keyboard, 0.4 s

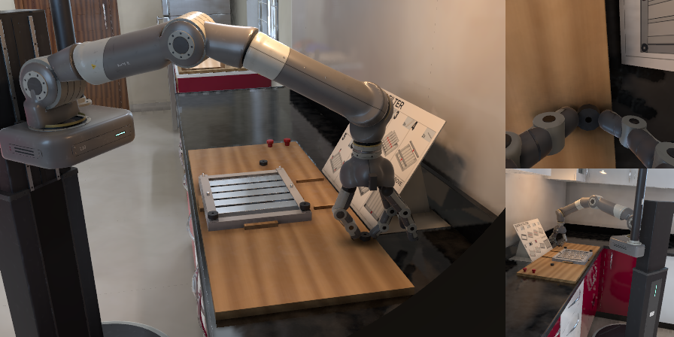R 233 540 1019, 3 100 0, 100 -3 1, 19, tips 0 -23 176, 30 94 176, 0 19 178, -30 95 176. Base. Camera 586, -1 36 93, 100 3 0

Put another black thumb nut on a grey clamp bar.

> a30 r38 s5 q2 x15
